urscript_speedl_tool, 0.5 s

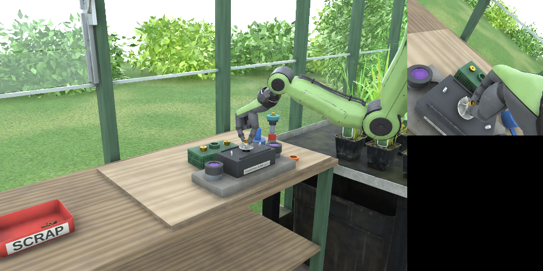R 132 347 1040, 0 100 0, -74 0 67, 1, tips 15 35 124, 17 58 125, 7 45 63, -10 43 56. Base. Camera 486, -1 31 95, 100 2 0

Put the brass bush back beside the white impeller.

speedl(in_tool([0.000, 0.000, 0.000, 0.00, 0.00, 0.00]), a=5)
rq_move(237)
set_thumb([-0.004, -0.039, 0.011])
set_index([-0.004, 0.038, 0.013])
set_middle([0.000, 0.000, 0.000])
set_ring([0.000, 0.000, 0.000])
set_base([0.000, 0.000, 0.000])
